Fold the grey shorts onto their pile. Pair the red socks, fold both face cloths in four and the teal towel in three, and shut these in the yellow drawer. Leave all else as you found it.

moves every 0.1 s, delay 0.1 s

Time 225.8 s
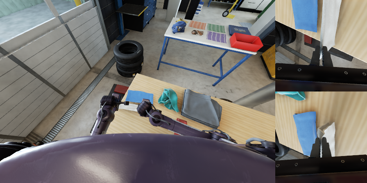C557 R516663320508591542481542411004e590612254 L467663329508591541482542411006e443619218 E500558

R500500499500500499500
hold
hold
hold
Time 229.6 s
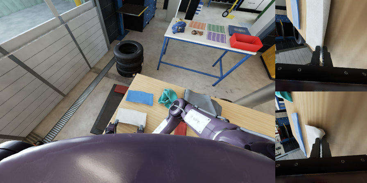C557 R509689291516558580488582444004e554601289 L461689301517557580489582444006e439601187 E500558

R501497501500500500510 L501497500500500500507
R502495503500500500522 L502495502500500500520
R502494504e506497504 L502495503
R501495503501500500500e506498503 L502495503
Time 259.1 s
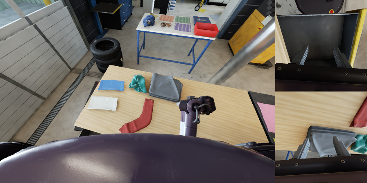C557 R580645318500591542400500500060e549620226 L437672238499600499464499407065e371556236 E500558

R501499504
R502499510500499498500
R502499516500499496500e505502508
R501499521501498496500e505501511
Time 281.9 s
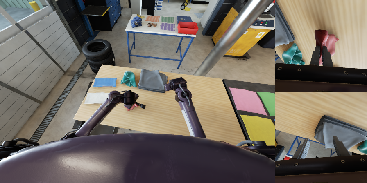C557 R567652357514586549404523486060e575619241 L493661328507593536445534423006e426618251 E500558

L495483497505500500500
L497491498503500500500
hold
L500500499
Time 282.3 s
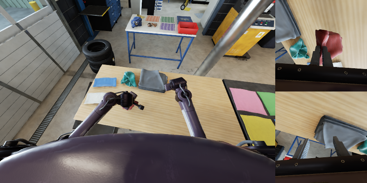C557 R567652357514586549404523486060e575619242 L491655328507590542446539426006e422617251 E500558

hold
hold
hold
hold
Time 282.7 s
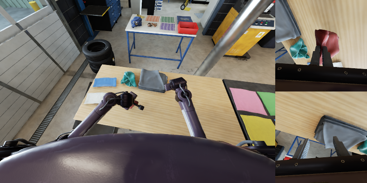C557 R567652357514586549404523486060e575619241 L491655328507591542445539426006e422617251 E500558

hold
hold
hold
hold
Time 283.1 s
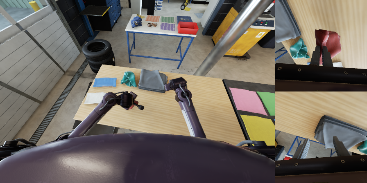C557 R567652357514586549404523486060e575619242 L491655328507591542445539426006e422617251 E500558

hold
hold
hold
hold
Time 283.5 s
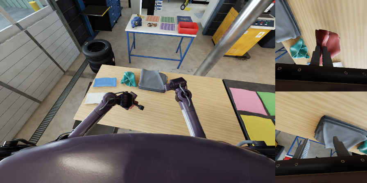C557 R567652357514586549404523486060e575619242 L491655328507591542445539426006e422617251 E500558

hold
hold
hold
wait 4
L493499496
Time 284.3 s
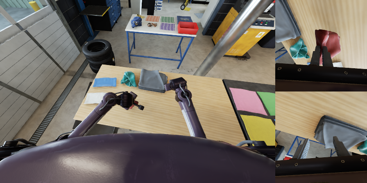C557 R567652357514586549404523486060e575619242 L491655328507591542445539426006e422617251 E500558

L485499493
L477499489
L472499486
L470500484e486496472
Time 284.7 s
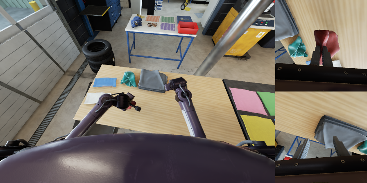C557 R567652357514586549404523486060e575619241 L484654324508591542445539426006e417616243 E500558

L471500484e485494473
L472500483e483491477
L472500483e480487480
L473500483e478485481
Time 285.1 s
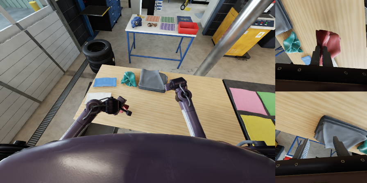C557 R567652357514586549404523486060e575619242 L471654318508591542445539426006e408612231 E500558

L474500482500500500500e475481483
L474500481e472476484
L474500481e471472484
L475500480e472468485
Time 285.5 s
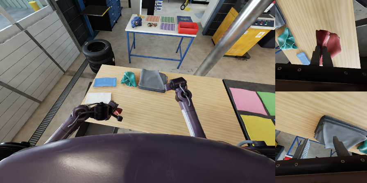C557 R567652357514586549404523486060e575619242 L459655310508591542445539426006e396601223 E500558

L477500480e472464486
L478500480e473461488
L478500479e475457490
L477501477
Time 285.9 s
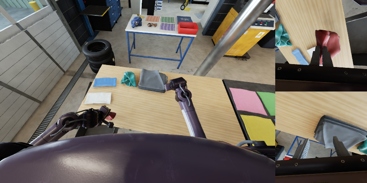C557 R567652357514586549404523486060e575619242 L448655300508591541445539426006e383583218 E500558

L478502475499500500500
L481503476e493467483
L484504478e508485465
L484505478e530503444
